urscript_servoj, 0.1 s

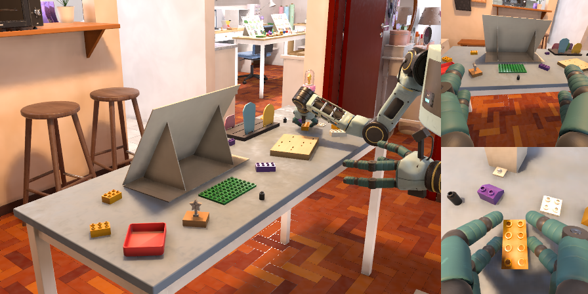R joints 14 14 32 93 -44 -92 153, 354 -640 835, -22 -74 -63, -96 28 0, 25, tips 19 -21 131, 19 21 131, -19 23 132, -19 -23 132. L joints -6 13 48 122 -79 89 -139, 410 323 1017, 67 -74 -8, -74 -67 8, 112, tips 19 66 131, 19 -66 131, -19 -66 131, -19 66 131. Torso joints 641. Base. Camera 715 1187 1353, 1 -94 -33, -100 0 -1
servoj([0.2400, 0.2450, 0.5564, 1.6233, -0.7595, -1.6068, 2.6705]) # right
rq_move(197) # right
set_thumb([0.019, -0.021, 0.131]) # right
set_index([0.019, 0.021, 0.131]) # right
set_middle([-0.019, 0.023, 0.132]) # right
set_ring([-0.019, -0.023, 0.132]) # right
servoj([-0.1058, 0.2351, 0.8419, 2.1306, -1.3801, 1.5597, -2.4190]) # left
rq_move(0) # left
set_thumb([0.019, 0.066, 0.131]) # left
set_index([0.019, -0.066, 0.131]) # left
set_middle([-0.019, -0.066, 0.131]) # left
set_ring([-0.019, 0.066, 0.131]) # left
set_torso([0.641])
set_base([0.000, 0.000, 0.0000])

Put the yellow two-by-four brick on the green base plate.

servoj([0.2554, 0.2670, 0.5497, 1.6641, -0.7517, -1.6562, 2.6289]) # right
rq_move(196) # right
set_middle([-0.019, 0.019, 0.131]) # right
set_ring([-0.019, -0.019, 0.131]) # right
